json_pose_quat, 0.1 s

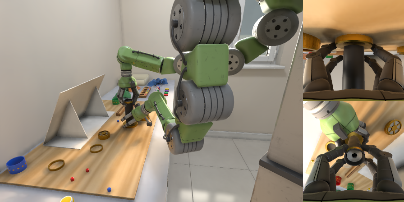R 594 112 945, -1 0 -100, 13 99 -1, 27, tips 19 -18 145, 18 24 146, -18 24 145, -18 -19 145. L 602 117 836, 75 26 -62, -33 94 0, 80, tips 18 48 147, 18 -47 146, -18 -35 146, -18 34 146. Base. Camera -160 513 1260, 76 -56 -34, -60 -80 -2
{"right": {"position": [0.594, 0.112, 0.945], "rotation": [0.005, -0.066, -0.998, 0.003], "gripper": 0.027, "thumb": [0.019, -0.018, 0.145], "index": [0.018, 0.024, 0.146], "middle": [-0.018, 0.024, 0.145], "ring": [-0.018, -0.019, 0.145]}, "left": {"position": [0.602, 0.117, 0.836], "rotation": [0.433, -0.151, 0.886, 0.072], "gripper": 0.080, "thumb": [0.018, 0.048, 0.147], "index": [0.018, -0.047, 0.146], "middle": [-0.018, -0.035, 0.146], "ring": [-0.018, 0.034, 0.146]}, "base": [0.000, 0.000, 0.000]}

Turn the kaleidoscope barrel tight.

{"right": {"position": [0.595, 0.113, 0.944], "rotation": [0.004, -0.295, -0.955, 0.002], "gripper": 0.012, "thumb": [0.019, 0.010, 0.130], "index": [0.018, -0.018, 0.122], "middle": [-0.018, -0.018, 0.122], "ring": [-0.018, 0.022, 0.121]}, "left": {"position": [0.602, 0.116, 0.834], "rotation": [0.431, -0.150, 0.887, 0.073], "gripper": 0.064, "thumb": [0.019, 0.022, 0.143], "index": [0.017, -0.010, 0.139], "middle": [-0.018, -0.010, 0.140], "ring": [-0.018, 0.010, 0.139]}}
